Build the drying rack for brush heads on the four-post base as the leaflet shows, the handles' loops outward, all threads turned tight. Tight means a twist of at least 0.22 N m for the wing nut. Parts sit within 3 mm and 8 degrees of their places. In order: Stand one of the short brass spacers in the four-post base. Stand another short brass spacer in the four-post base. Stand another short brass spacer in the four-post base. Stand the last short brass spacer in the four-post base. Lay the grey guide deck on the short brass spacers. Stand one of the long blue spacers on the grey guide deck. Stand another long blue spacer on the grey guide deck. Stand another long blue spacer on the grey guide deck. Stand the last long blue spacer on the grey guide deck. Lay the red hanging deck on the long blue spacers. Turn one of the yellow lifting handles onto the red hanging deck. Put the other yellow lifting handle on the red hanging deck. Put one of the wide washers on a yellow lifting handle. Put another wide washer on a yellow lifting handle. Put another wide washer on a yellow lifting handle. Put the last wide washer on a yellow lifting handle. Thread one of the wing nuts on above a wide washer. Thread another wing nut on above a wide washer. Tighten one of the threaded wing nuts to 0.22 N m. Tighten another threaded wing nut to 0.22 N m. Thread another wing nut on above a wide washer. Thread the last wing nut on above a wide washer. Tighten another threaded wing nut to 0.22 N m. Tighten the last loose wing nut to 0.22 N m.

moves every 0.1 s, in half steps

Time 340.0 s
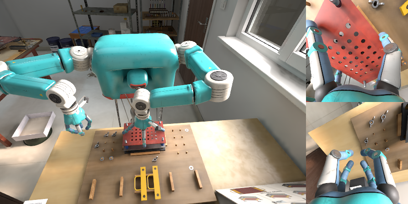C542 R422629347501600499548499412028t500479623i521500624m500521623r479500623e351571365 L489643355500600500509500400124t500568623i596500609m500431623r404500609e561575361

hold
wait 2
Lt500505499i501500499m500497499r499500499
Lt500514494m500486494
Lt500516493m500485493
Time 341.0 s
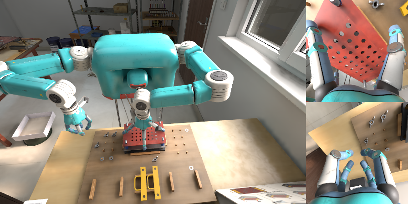C542 R422629347501600499548499412028t500479623i521500624m500521623r479500623e351571365 L489643355500600500509500400126t500586616i596500609m500416617r404500609e561575361

Lt500497502i505500495m500502502r495500495
hold
hold
L500466502
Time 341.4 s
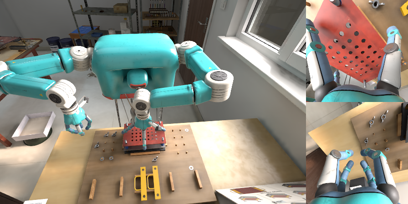C542 R422629347501600499548499412028t500479623i521500624m500521623r479500623e351571365 L489643356500600500509500400126t500583618i599500606m500417618r400500605e561575361

L503434496500494500500r499500499e506458503
L511430465500464500500e509456505
L522448432500432500500e511472506
L529470409500414500500e508486503
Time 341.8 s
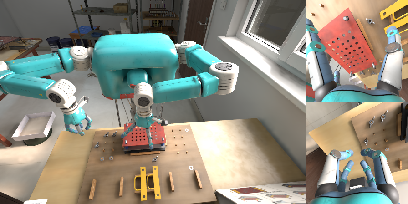C542 R422629347501600499548499412028t500479623i521500624m500521623r479500623e351571365 L492630345500600500542500409126t500583618i600500605m500418618r400500605e563567362

L532494402500412500500e504502501
L528502415500426500500e498506500
L523504437500442500500
L511500467498468500500
